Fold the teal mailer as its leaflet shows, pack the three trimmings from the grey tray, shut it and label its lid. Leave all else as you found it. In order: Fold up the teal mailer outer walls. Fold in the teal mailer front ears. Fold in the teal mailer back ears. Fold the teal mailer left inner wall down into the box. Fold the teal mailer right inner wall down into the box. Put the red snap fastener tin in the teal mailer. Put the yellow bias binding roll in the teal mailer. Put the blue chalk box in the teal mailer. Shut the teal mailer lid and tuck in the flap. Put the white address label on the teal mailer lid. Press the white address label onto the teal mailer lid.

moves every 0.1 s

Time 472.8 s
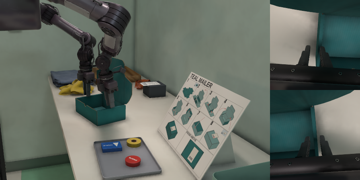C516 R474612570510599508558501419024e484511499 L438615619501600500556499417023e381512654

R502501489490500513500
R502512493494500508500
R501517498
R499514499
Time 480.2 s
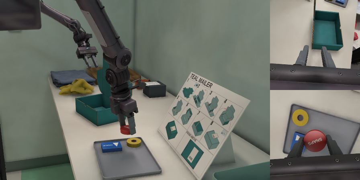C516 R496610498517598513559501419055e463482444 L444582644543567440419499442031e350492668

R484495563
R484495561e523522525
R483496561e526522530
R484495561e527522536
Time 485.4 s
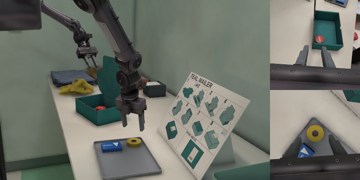C516 R502615512510598519586500450068e472491453 L444582644543567440419499442031e350491668

hold
hold
R500500500
hold
hold
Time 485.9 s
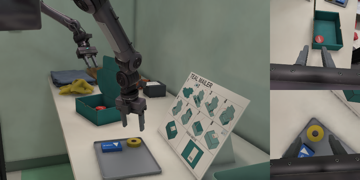C516 R502615512510598519586500450068e472491453 L444582644543567440419499442031e350491668

hold
R500519501
R500538501499499500500
R500540501
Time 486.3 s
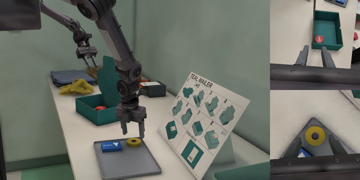C516 R502626513510598518587500450068e474496458 L443582644543567440419499442031e350491668

R500530500e508518519
R499516500
R499503500
hold
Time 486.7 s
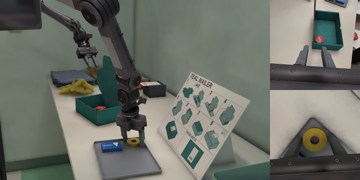C516 R502632513510598518587500450068e476501462 L444582644543567440419499442031e350491668

R499498499500500500496
hold
hold
hold
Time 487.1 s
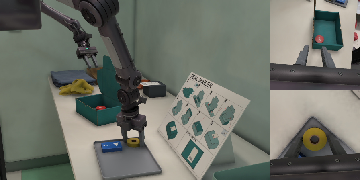C516 R502632512510598518587500450064e476500462 L444582644543567440419499442031e350491668

R499499500500500500496
R499499500500500500496
R499499500500500500496
R499499500500500499496
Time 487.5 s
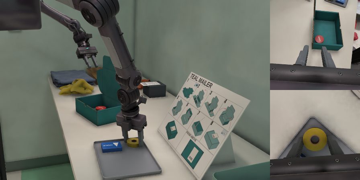C516 R502632513510598518587500450058e476500462 L443582644543567440419499442031e350491668

R499500500500500499496
hold
R499497500
R499483500
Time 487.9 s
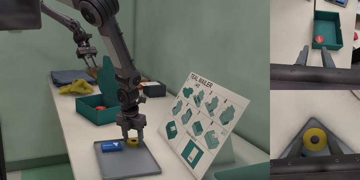C516 R502631513510598518587500450057e476500462 L444582644543567440419499442031e350491668

R499466500
R498453499
R498450499
R499468500
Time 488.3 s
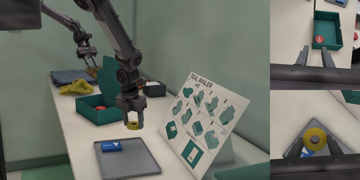C516 R502611512511598518587499450057e472490453 L443582644543567440419500442031e350491668

hold
hold
R499500500
hold
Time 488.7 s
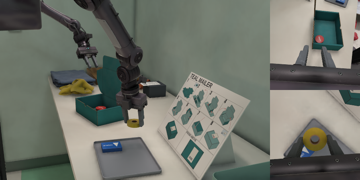C516 R502611513510598518587500450057e471489452 L444582644543567440419499442031e350491668

R497499503500501500500
R489497524500505500500
R479494546500508500500
R475494557500509500500e520515528
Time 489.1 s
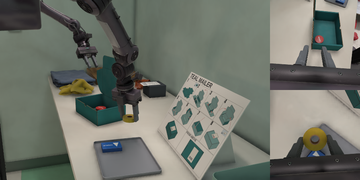C516 R496610526512598517582500443057e474492456 L443582644543567440419500442031e350491668

R475494558500510500500
R476493557500510500500
R475494556500510500500
R475494556500510500500
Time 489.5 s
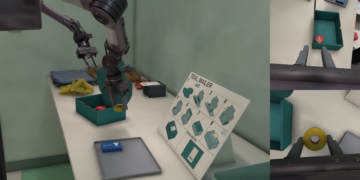C516 R485607551514598515573500431057e481500472 L444582644543567440419499442031e350491668

R475494556500509500500e513521554
R476497557500509500500e509521559
R478501557500509500500e503521561
R479508555500508500500e496522560
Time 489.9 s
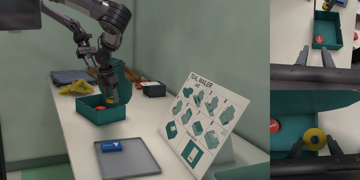C516 R474607576516598512563500422057e484510497 L443582644543567440419499442031e350491668

R483518550500506500500e490521555
R492535534501504500500e486521541
R501549517e485520526
R505543506e487516516
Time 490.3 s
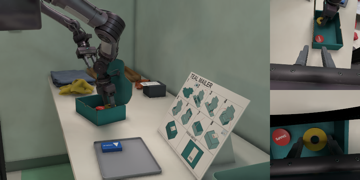C516 R471624590516598511559499419057e478519515 L443582644543567439419499442031e350491668

R505529501e491510510
R503518499
R501511499500500500513
R499505499500500500500
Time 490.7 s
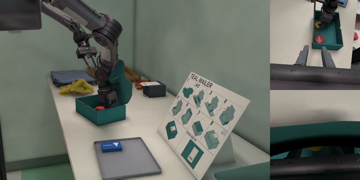C516 R472631590516598512559500419057e475522518 L443582644543567440419499442031e350491668

hold
hold
hold
hold
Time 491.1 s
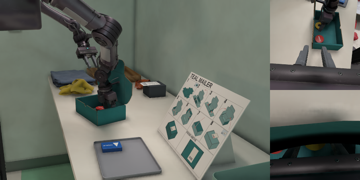C516 R472631590516598512559500419070e475522518 L443582644543567440419499442031e350491668

R499496498
R497480496
R494462494
R492449488e515482483
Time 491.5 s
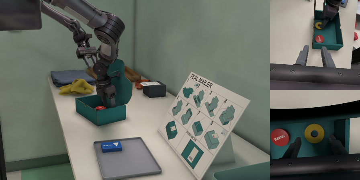C516 R470620588516598512559500419070e478520515 L443582644543567439419499442031e350491668

R494446479500501500500e515479479
R505460462500504500500e512481464
R515479446500506500503e508483450
R516492436500508500500e502484443
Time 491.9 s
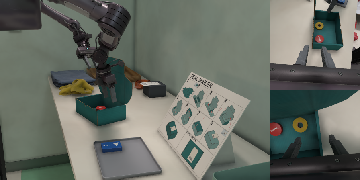C516 R474605570518598511553500415070e484511498 L443582644543567439419499442031e350491668

R512499433500509500500e496483443
R506503432499509500500
R503504433500509500500
R502504434500509500500
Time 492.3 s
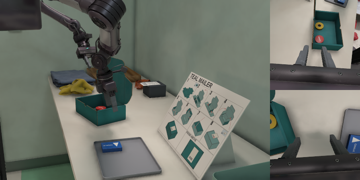C516 R478607541519598509541500409073e480503472 L443582644543567440419499442031e350491668

R502504433500509500500
R502504434500509500500
R502506435500509500500
R502515441500508500500
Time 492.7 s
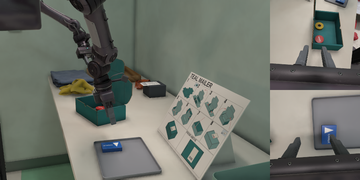C516 R480609512520598506528500404073e470491451 L443582644543567440419500442031e350491668

R502522452500507500500
R501515473
R500504491
hold
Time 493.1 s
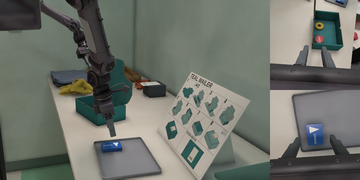C516 R481615502520598505524500403073e466488447 L444582644543567440419499442031e350491668

hold
hold
hold
R498521501
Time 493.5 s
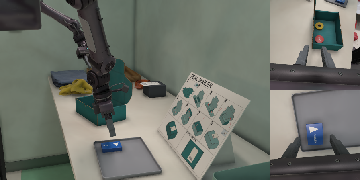C516 R481616502520598505524500403073e466488447 L443582644543567440419499442031e350491668

R498540502e514528520
R498540502
R500529501500500499500
R498516499
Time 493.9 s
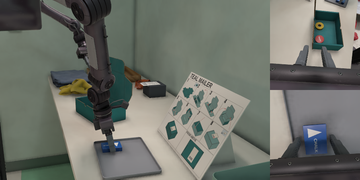C516 R480632503520598505524500403073e470499455 L444582644543567440419499442031e350491668

R498504499
hold
R499499500500500500496
hold
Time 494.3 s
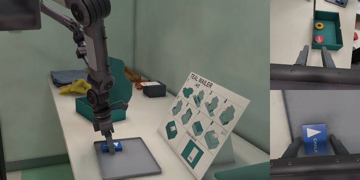C516 R480632503520598505524500403073e471500455 L443582644543567440419500442031e350491668

hold
R499499500
hold
hold
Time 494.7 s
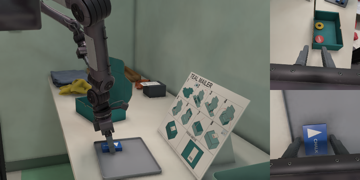C516 R480632503520598505524500403070e471500455 L444582644543567440419499442031e350491668

hold
R499500499500500500496
hold
R499499500500500500496
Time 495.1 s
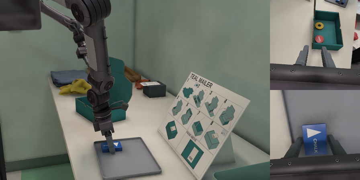C516 R480632503520598505524500403061e471500455 L444582644543567440419499442031e350491668

hold
R500499500500500500496
hold
R499500500500500499496
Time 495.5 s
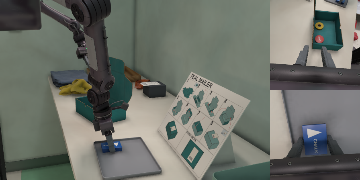C516 R480632503520598505524500403055e471500455 L443582644543567440419499442031e350491668

hold
R498500500500500500496
hold
hold
R499497499
